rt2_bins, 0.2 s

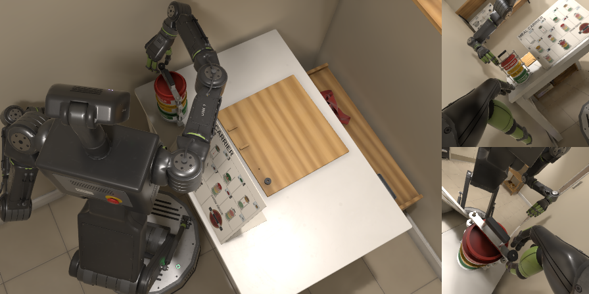R 498 9 227, -1 2 -100, -83 55 2, 31, tips 15 24 125, 23 70 125, 6 70 125, -10 40 66, -22 39 59. L 234 254 143, 21 -31 -93, -55 75 -38, 96, tips 15 12 123, 21 -106 124, 4 -106 125, -13 -107 122, -28 -104 102. Base. Camera -356 -372 1650, 39 6 -92, 24 -97 4

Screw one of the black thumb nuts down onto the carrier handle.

0 128 127 128 129 128 130 173 128 128 128 128 128 128 128 128 128 128 128 128 128 128 128 128 127 128 128 128 128 0 128 128 128 128 128 128 128 128 128 128 128 128 128 128 128 128 128 128
